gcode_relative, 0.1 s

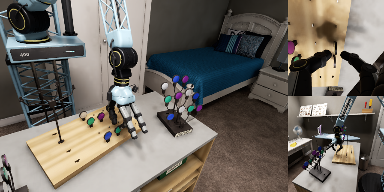R 625 229 99, 11 -12 -99, 96 28 7, 22, tips 0 -23 175, 30 125 157, 0 21 178, -30 125 157. Base. Camera 1136 -12 573, -70 50 -51, 53 84 9

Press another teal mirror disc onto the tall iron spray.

G91 G1 X-0.6 Y-0.2 Z-5.5
